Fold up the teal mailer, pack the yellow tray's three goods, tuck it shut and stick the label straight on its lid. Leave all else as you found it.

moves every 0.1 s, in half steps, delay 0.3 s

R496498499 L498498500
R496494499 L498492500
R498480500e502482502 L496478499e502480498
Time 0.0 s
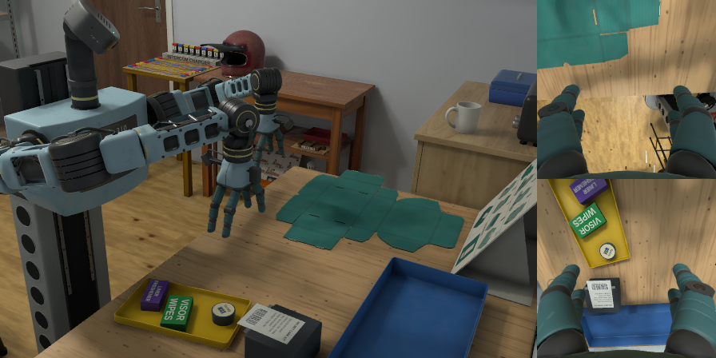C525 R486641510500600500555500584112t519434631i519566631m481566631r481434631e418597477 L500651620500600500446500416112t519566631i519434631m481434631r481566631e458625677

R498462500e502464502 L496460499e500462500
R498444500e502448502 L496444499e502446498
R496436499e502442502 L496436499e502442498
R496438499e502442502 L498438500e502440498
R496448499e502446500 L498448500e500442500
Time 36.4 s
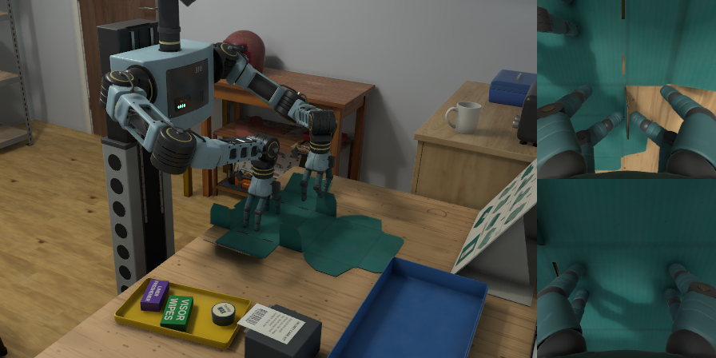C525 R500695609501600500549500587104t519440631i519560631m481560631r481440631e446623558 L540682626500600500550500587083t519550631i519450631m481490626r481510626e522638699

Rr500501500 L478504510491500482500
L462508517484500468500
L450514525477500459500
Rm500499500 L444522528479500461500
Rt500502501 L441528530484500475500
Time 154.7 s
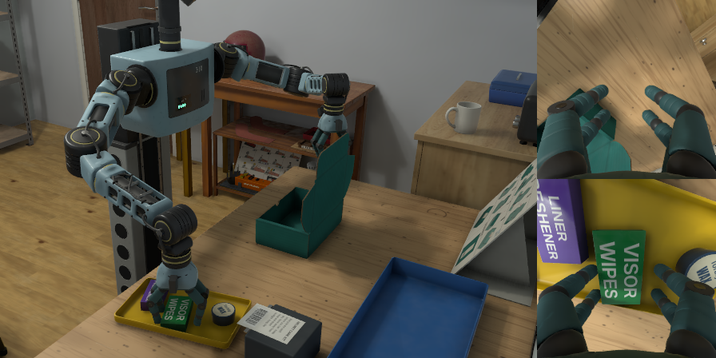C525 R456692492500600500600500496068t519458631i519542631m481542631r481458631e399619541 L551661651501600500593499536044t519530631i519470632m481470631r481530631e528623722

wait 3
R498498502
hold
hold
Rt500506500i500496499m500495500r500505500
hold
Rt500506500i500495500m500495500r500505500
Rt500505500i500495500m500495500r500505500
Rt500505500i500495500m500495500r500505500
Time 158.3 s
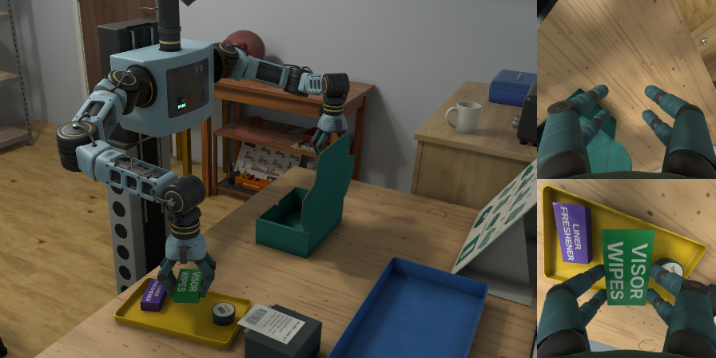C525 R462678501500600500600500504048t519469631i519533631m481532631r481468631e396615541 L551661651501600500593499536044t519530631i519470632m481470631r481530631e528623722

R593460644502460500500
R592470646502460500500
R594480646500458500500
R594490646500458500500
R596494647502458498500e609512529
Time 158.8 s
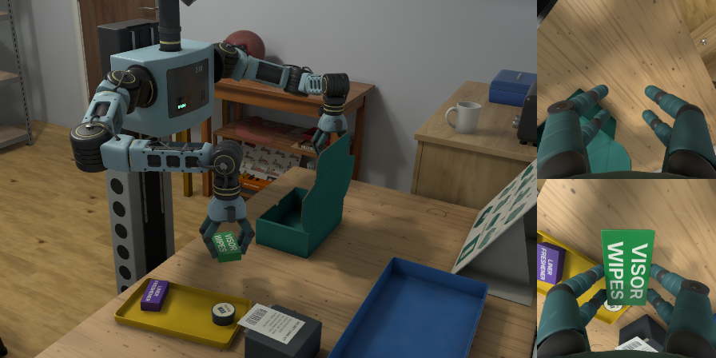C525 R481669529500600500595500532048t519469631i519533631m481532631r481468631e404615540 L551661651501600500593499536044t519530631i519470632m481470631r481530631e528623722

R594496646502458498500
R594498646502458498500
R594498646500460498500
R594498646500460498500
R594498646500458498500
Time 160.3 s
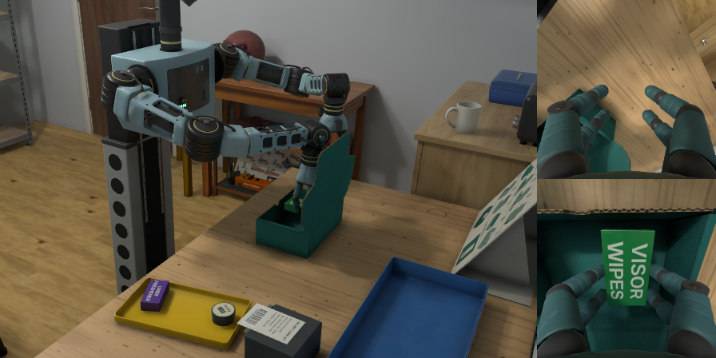C525 R533684603499600500549501587048t519469631i519533631m481532631r481468631e461622576 L551661652501600500593499536044t519530631i519470632m481470631r481530631e528623722

hold
R496502497
hold
hold
hold
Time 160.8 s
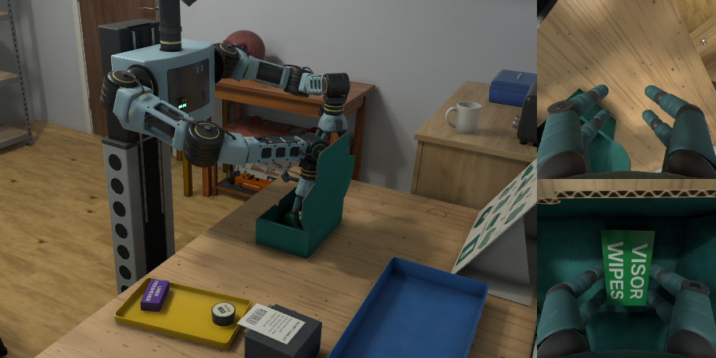C525 R533692603500600500548500588048t519469631i519533631m481532631r481468631e461627579 L551661652501600500593499536044t519530631i519470632m481470631r481530631e528623722

hold
hold
R496498497
hold
R496498497
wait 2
Rt500504500i500493499m500493499r500506499
Rt500499500i500499500m500499500r500499500
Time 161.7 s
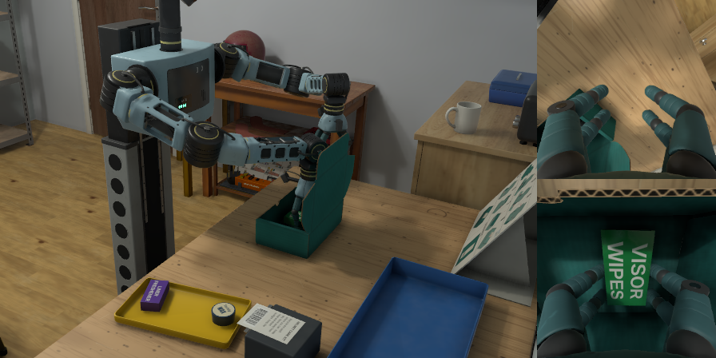C525 R533692603500600500548500588048t519469631i519533631m481532631r481468631e460627578 L551661652501600500593499536044t519530631i519470632m481470631r481530631e528623722

Rt500498500i500502500m500502500r500498500
Rt500496500i500504500m500504500r500496500
Rt500494500i500506500m500506500r500495500
hold
Ri500502500m500503500
Rt500499500
hold
R496498499
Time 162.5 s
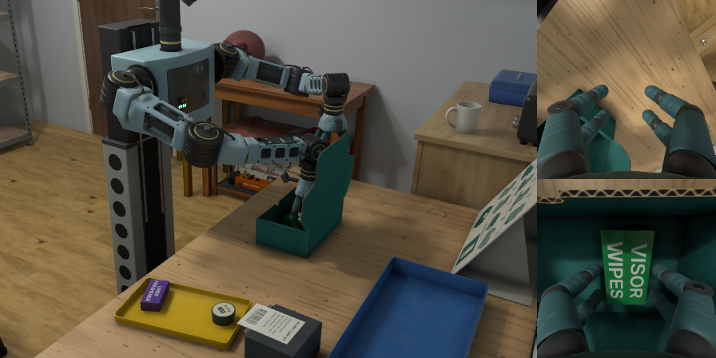C525 R533692603500600500548500588062t519461631i519539631m481539631r481462631e460627578 L551661652501600500593499536044t519530631i519470632m481470631r481530631e528623722

R496484499
R496462499
R496426497
R495390495
R484378477500500498500e494446458
R467394449499500496500e474456436
R446428410497500495500
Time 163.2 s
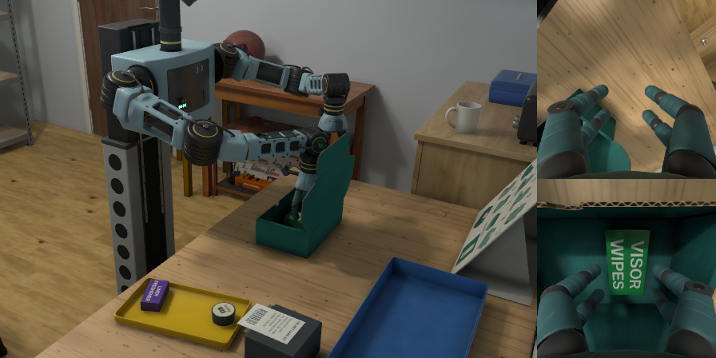C525 R532685602500600500548500587062t519461631i519539631m481539631r481461631e460625577 L551661652501600500593499536044t519530631i519470632m481470631r481530631e528623722

R428462378495500493500
R418484356495500493500
R411496347496500491500
R410500344496500491500
R408500344494500491500e375492427
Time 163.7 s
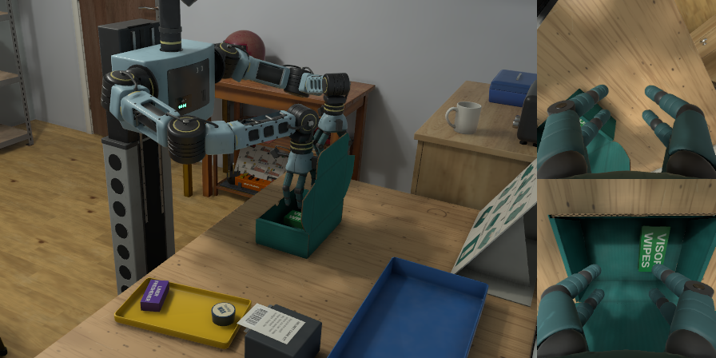C525 R524668588504600498548500588062t519461631i519539631m481539631r481461631e452618562 L551661652501600500593499536044t519530631i519470632m481470631r481530631e528624722

R412500341494500491500e377482440
R415500337494500491500
R422504334494500491500
R424508335494502491500
R428520335494502491500
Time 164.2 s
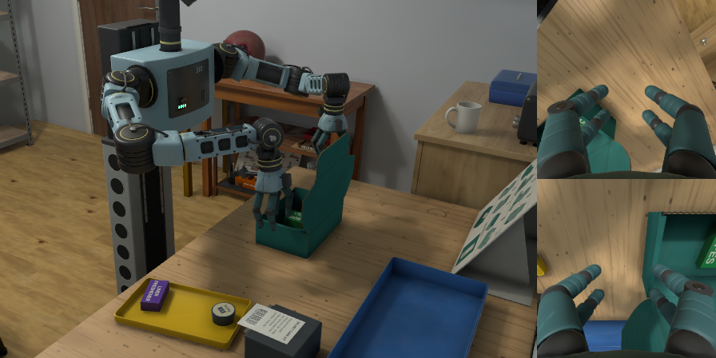C525 R506668555512599494548499588062t519461631i519539631m481539631r481461631e426617545 L551661651501600500593499536044t519530631i519470632m481470631r481530631e528623722

R429534338494500491500
R431544340492500490500
R430550342492500490500
R437546360492500490500
R450538389
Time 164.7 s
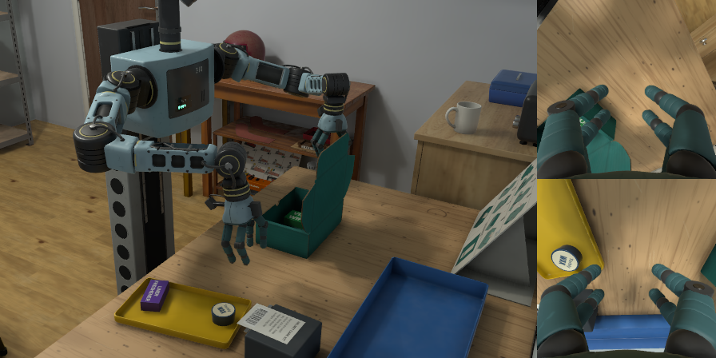C525 R490672521519598491548499588062t519461631i519539631m481539631r481461631e406615540 L551661651501600500593499536044t519530631i519470632m481470631r481530631e528624722

R466526424495502495500
R483514462
hold
R498500500
hold
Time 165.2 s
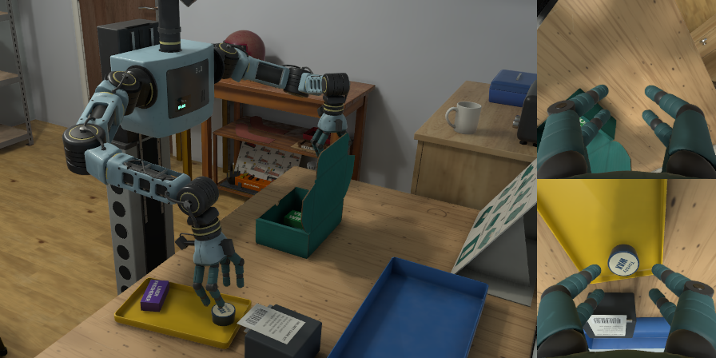C525 R479680496524596488548499588062t519461631i519539631m481539631r481461631e399616541 L551661651501600500593499536044t519530631i519470632m481470631r481530631e528624722

hold
hold
hold
R501498504e506494499
R503498507
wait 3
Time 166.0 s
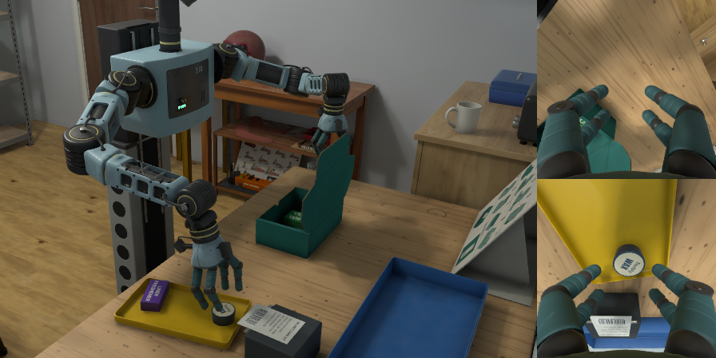C525 R479680495524596487549500587062t519461631i519539631m481539631r481461631e399616541 L551661651501600500593499536044t519530631i519470632m481470631r481530631e528624722

hold
R499528504t500499500i500501500m500501500r500499500
R501556504500498500500
R501570504
R500560502m500501500r500499500
R499538504
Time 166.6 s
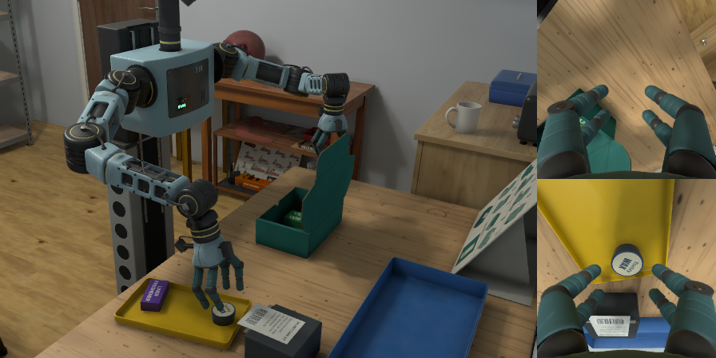C525 R479681496524596487549500587062t519461631i519539631m481539631r481461631e400616541 L551661651501600500593499536044t519530631i519470632m481470631r481530631e528623722

R497518504
hold
hold
hold
Rt500505500i500495500m500495500r500505500
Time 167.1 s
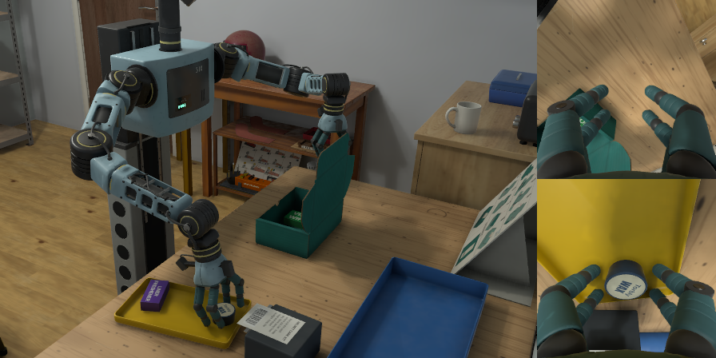C525 R479692496524596487548500588063t519460631i519540631m481540631r481460631e402620541 L551661651501600500593499536044t519530631i519470632m481470631r481530631e528623722

hold
Rt500505500m500495500r500505500
Rt500505500i500495500m500495500r500505500
Rt500505500i500495500m500495500r500505500
Rt500505500i500495500m500495500r500505500
Rt500505500i500495500m500495500r500505500
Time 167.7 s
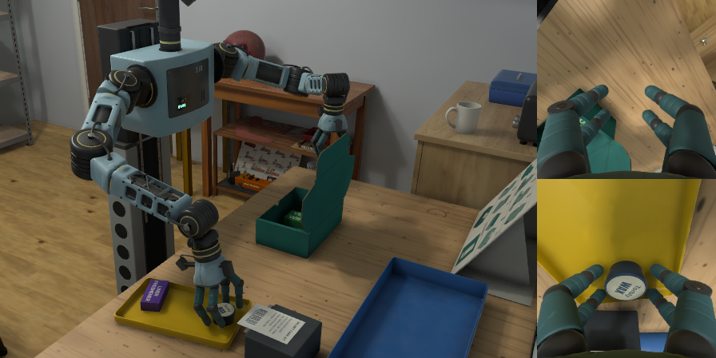C525 R479692496524596487548500588056t519464631i519536631m481536631r481464631e402620541 L551661651501600500593499536044t519530631i519470632m481470631r481530631e528623722

Rt500505500i500495500m500495500r500505500
Rt500505500i500495500m500495500r500505500
Rt500505500i500495500m500495500r500505500
Rt500499500i500495500m500499500r500505500
Rt500499500i500495500r500501500
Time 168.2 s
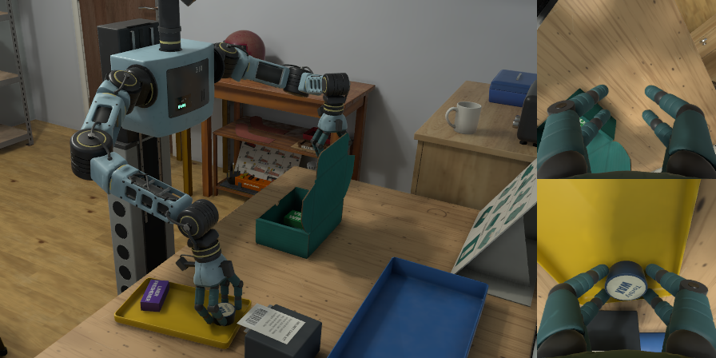C525 R479692496524596487548500588044t519471631i519531631m481529631r481471631e402620541 L551661651501600500593499536044t519530631i519470632m481470631r481530631e528623722

Rt500503500i500496499m500494499r500504499
Rt500508499i500490498m500489498r500510498
Rt500510498i500486496m500485496r500515496
hold
R500488502
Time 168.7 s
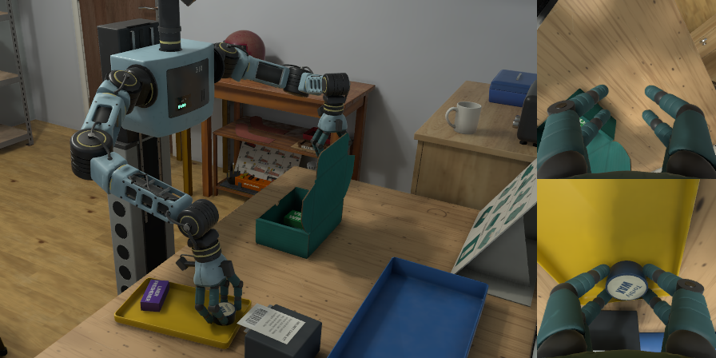C525 R479692496524596487548500588039t519472631i519528631m481528631r481473631e402620541 L551661651501600500593499536044t519530631i519470632m481470631r481530631e528623722

R500464502
R500442502t500507498i500490497m500489497r500512496
R500428502t500506498i500492498m500491498r500509497
R498438502
R500460502i500490498r500510498
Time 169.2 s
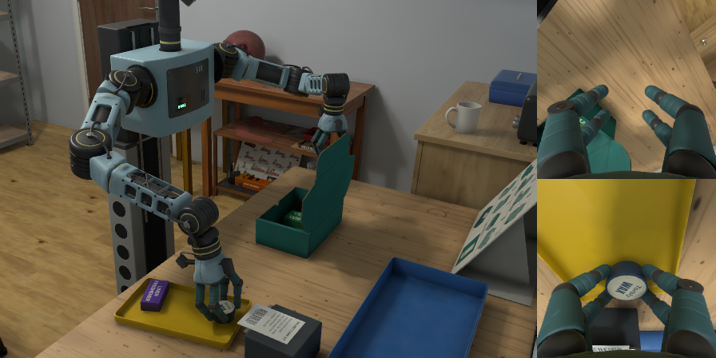C525 R479689496524596487548500588036t519474631i519526631m481526631r481475631e402620541 L551661651501600500593499536044t519530631i519470632m481470631r481530631e528623722

Ri500489497m500489497r500511497
Rt500508499i500488497m500487497r500513497
Ri500487497
hold
R501496506t499508498m500487496
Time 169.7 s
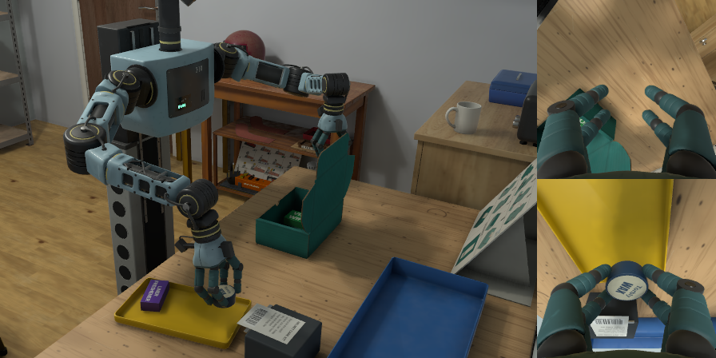C525 R479680496524596487548500588036t519474630i519527631m481526631r481475631e400616541 L551661651501600500593499536044t519530631i519470632m481470631r481530631e528623722

R510492524500494500500
R521484551500484500500
R538474589500470500500
R552464620500460500500
R561460640500454500500e521492498
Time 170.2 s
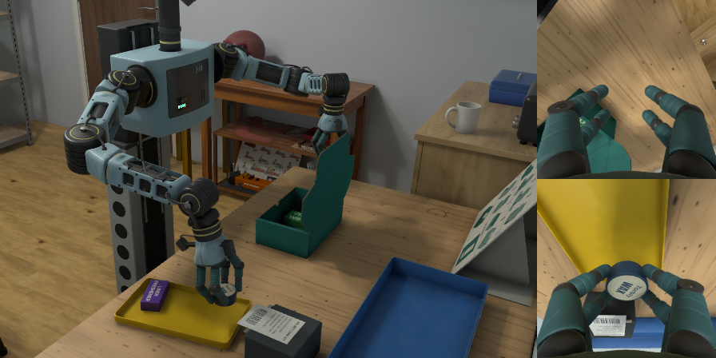C525 R480680498524596487547500588036t519475631i519526631m481526631r481475631e400616541 L551661651501600500593499536044t519530631i519470632m481470631r481530631e528623722

R565456649500450500500
R567458651500450500500
R566460653502448500500
R568468654502448500500
R568478654502448500500
